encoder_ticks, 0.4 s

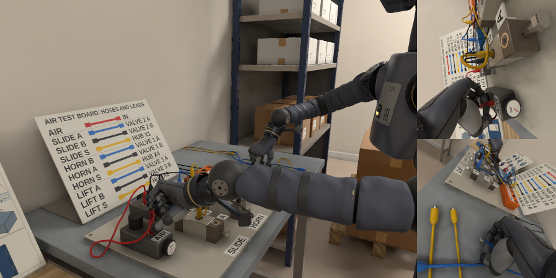R joints 45 58 -64 119 58 -52 9, 455 -160 836, 0 0 -100, 66 75 0, 0, tips 18 36 105, 19 56 108, 6 44 64, -10 41 57, -21 40 52. L joints 45 58 -48 83 71 -29 -68, 686 390 905, 71 33 -63, -43 90 0, 0, tips 16 -36 106, 18 -57 110, 6 -45 63, -10 -43 56, -22 -42 51. Torso joints 675. Base. Camera 449 938 1251, 18 -95 -25, -98 -19 0
2559,2706,1317,3401,2713,1455,2151,0,18,36,105,19,56,108,6,44,64,-10,41,57,-21,40,52,2555,2708,1503,2996,2855,1721,1279,0,16,-36,106,18,-57,110,6,-45,63,-10,-43,56,-22,-42,51,675,0,0,2048

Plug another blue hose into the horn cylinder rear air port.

2559,2707,1318,3403,2712,1455,2152,0,21,55,93,23,37,95,6,45,62,-11,42,56,-21,41,51,2563,2709,1503,3001,2847,1708,1288,0,20,-57,92,23,-34,92,6,-45,63,-11,-43,56,-22,-41,51,675,0,0,2048
